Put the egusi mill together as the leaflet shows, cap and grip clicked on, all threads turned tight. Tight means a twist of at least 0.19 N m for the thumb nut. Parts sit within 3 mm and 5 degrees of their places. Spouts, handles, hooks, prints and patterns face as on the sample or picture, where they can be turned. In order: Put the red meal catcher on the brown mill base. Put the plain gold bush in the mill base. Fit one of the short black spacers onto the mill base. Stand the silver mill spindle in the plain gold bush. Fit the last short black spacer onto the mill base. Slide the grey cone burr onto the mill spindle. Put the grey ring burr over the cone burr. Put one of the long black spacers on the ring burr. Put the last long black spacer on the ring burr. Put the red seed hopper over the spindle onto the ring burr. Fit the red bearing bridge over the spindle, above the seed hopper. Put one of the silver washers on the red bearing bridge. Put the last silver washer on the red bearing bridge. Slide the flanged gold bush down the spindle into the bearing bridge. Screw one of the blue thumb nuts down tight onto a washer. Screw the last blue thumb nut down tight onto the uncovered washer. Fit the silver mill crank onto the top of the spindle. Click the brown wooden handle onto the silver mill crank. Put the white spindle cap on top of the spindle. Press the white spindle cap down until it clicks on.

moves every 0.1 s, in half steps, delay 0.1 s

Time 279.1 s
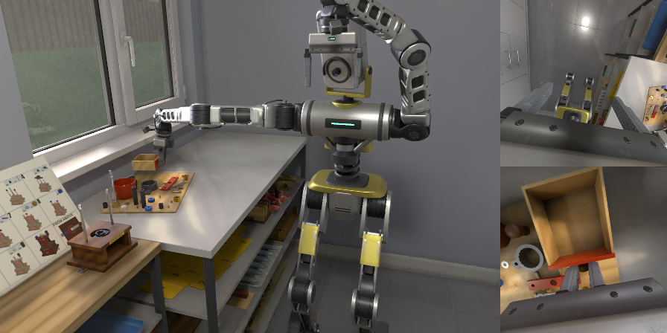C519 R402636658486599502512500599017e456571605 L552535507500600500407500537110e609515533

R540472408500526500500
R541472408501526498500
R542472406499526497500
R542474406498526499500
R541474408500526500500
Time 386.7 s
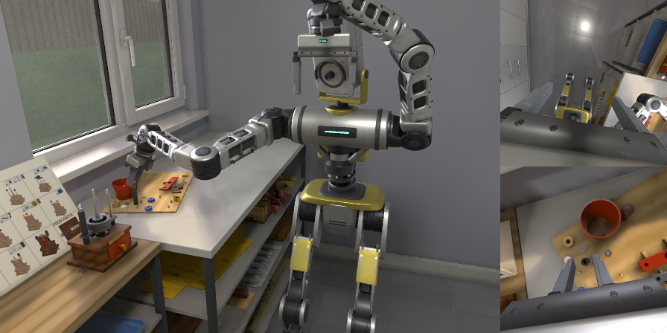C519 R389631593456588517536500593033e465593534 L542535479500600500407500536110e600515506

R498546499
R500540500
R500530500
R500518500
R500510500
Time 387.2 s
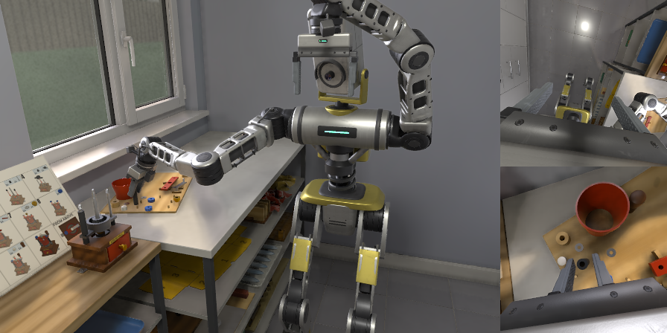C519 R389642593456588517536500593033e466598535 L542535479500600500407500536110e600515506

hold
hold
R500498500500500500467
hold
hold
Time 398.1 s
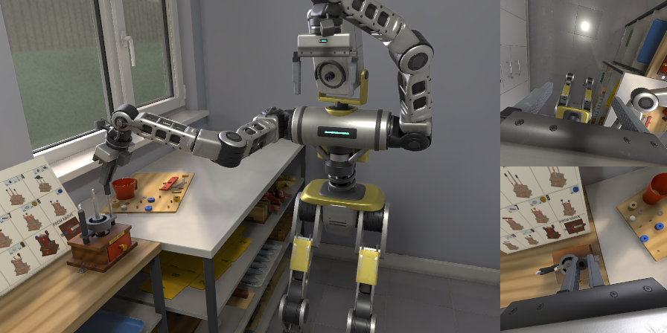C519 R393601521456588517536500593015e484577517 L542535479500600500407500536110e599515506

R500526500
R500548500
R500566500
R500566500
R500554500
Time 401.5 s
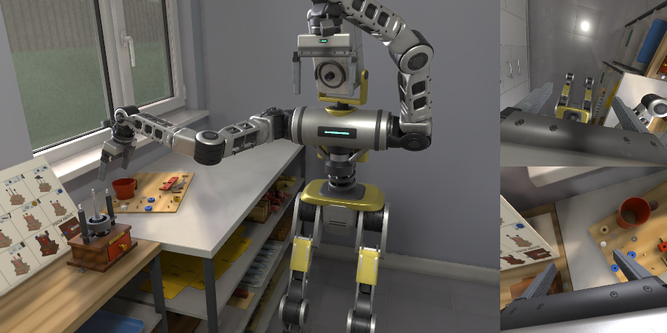C519 R383611566462591515536500593105e468580529 L542535479500600500407500536110e599515506

R479540598499500496500
R479542598499500496500
R480542596
R480540596499500497500e461518571
R480536590499500497500e465514573
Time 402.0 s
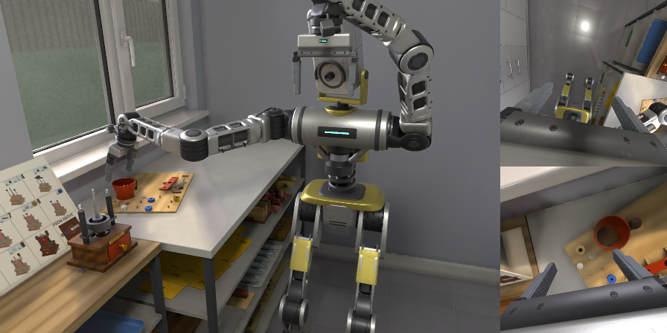C519 R378623593466593513536500593105e455582545 L542535479500600500407500536110e599515506

R483532581499500497500
R488524557499500497500
R493514536
R497506516
hold
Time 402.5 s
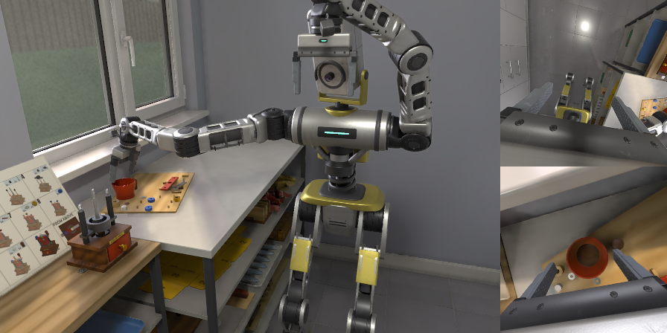C519 R374630611468594512536500593105e448584561 L542535479500600500407500536110e599515506

R500500500
hold
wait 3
R500508500
R499520502
R499530502
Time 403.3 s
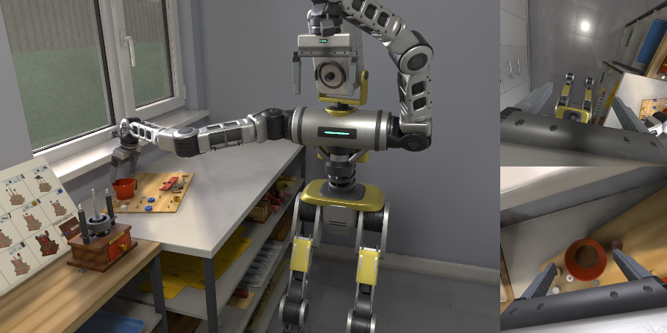C519 R374632612468594512536500593105e448584561 L542535479500600500407500536110e599515506

R499536502
R500530500
R500520500
R500510500
hold
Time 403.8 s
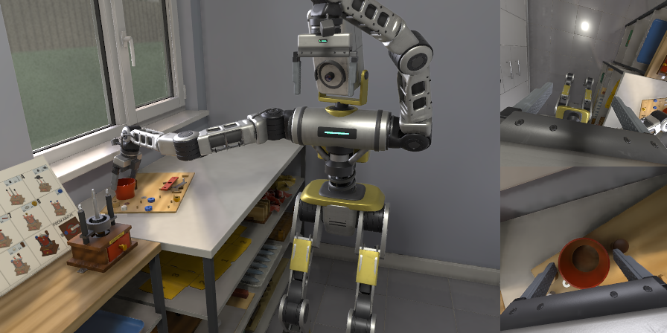C519 R373639612468594512536500593105e448587562 L542535479500600500407500536110e599515506

hold
R500500500500500500479
hold
hold
hold
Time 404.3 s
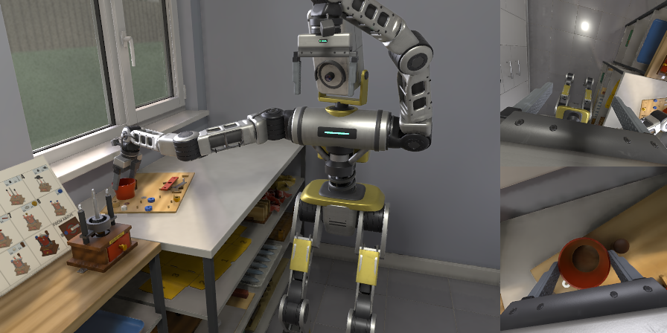C519 R373639612468594512536500593088e448587562 L542535479500600500407500536110e599515506

hold
R500500500500500500495
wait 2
R500488500
R501472498
R502448494
R504430482500496500500
R506430454500490500500
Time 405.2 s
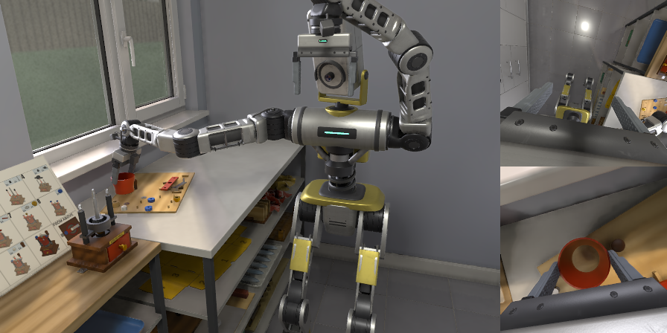C519 R374629610468594512535500594088e448583560 L542535479500600500407500536110e599515506

R509442423500484500500
R512450407502480501500
R513454406501478498500e528492444
R513456406501480498500e526488450
R511458405500480500500e528486452
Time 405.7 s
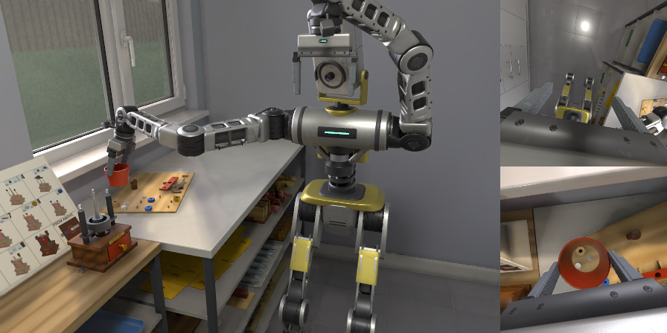C519 R377616589467594507520499598088e453579548 L542535479500600500407500536110e599515506

R514458404498478499500e529482455
R514458404500478500500
R514456404500480500500
R514456404500480500500
R513456406500480500500
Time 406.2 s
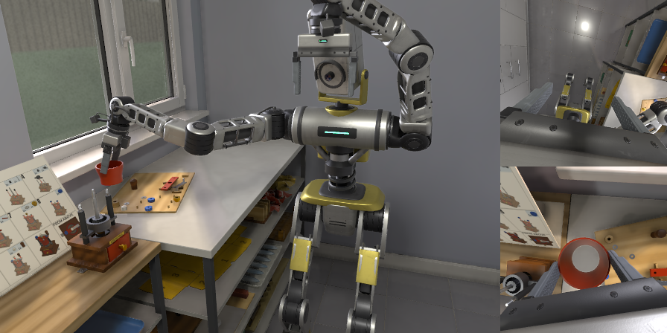C519 R381603560466594500498499600088e463573533 L542535479500600500407500536110e599515506

R513458406498478499500
R514458404498478499500
R514456404500480500500
R514456404500480500500
R513456406500480500500
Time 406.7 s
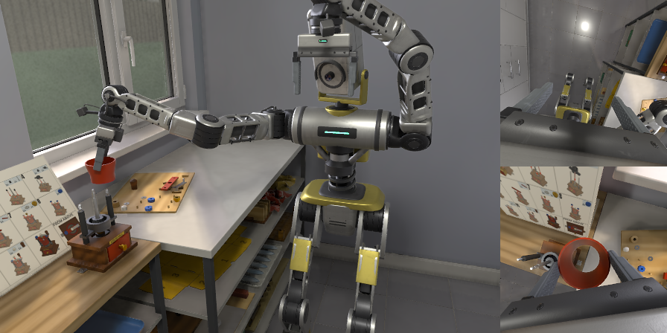C519 R384591534467594493479500598088e469566528 L542535479500600500407500536110e599515506

R513456406498478499500
R515460406497480501500
R512472414499482502500
R511488426500484500500
R506506456500490500500
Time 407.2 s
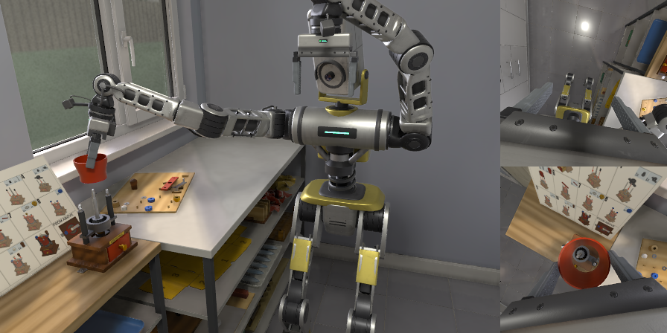C519 R388583510469594487462500592088e471559528 L542535479500600500407500536110e599515506

R501518484
R501516496498498499500
hold
R500500500500500500500
hold
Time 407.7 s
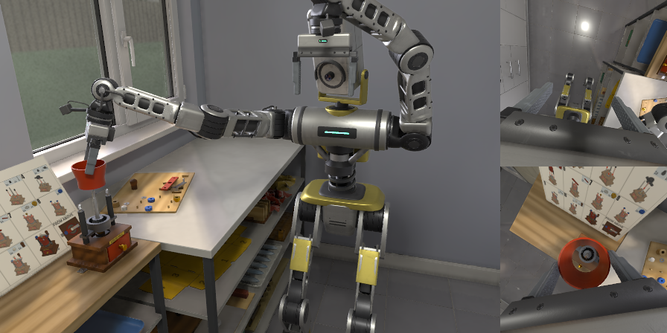C519 R388586508469594486460500592088e471560527 L542535479500600500407500536110e599515506

R499500502
hold
hold
hold
R500512500
R500528500
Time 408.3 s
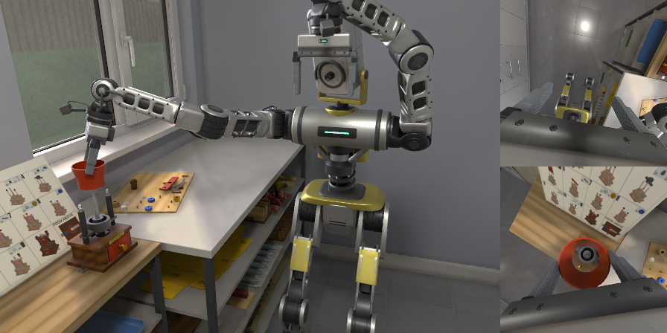C519 R388586508469594486460500592088e471560527 L542535479500600500407500536110e599515506

R500552500
R500572500
R499582502499500502500
R499578502e511558487
R501558503e507542492
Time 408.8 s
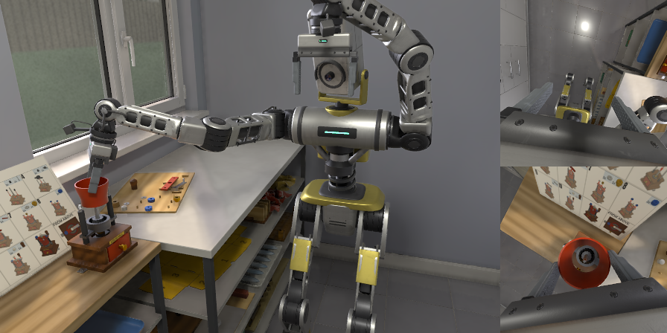C519 R388601508468594486460500592088e474570523 L542535479500600500407500536110e599515506

R499536502
R502516501
R502506501
hold
hold
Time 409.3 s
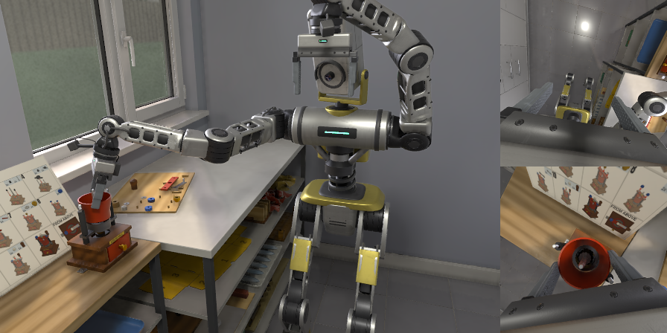C519 R388611508468594486460500592088e476576522 L542535479500600500407500536110e599515506

hold
R501504498
R501510498
R501512498
R500510500
hold
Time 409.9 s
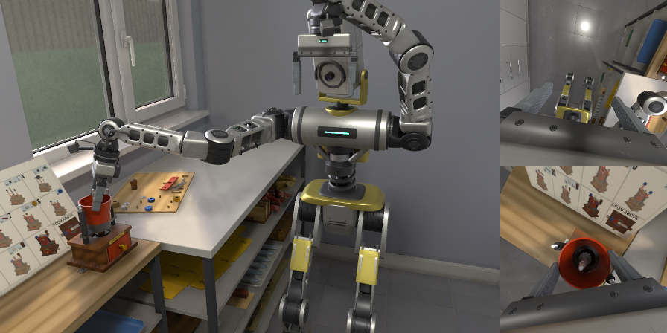C519 R388613508468594486460500592088e476578522 L542535479500600500407500536110e599515506

hold
hold
R500508500
R500514500
R500518500
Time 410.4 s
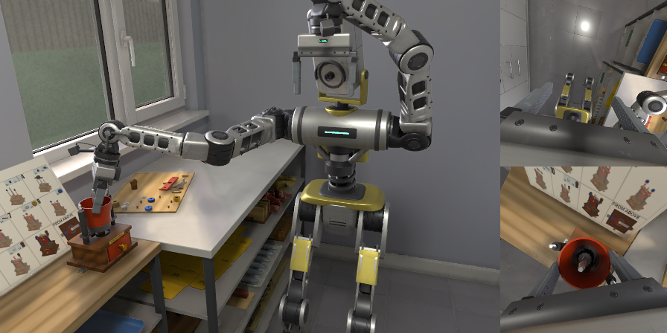C519 R388615508468594486460500592088e476578522 L542535479500600500407500536110e599515506

R500514500
R500508500
hold
hold
R500502500500500500510
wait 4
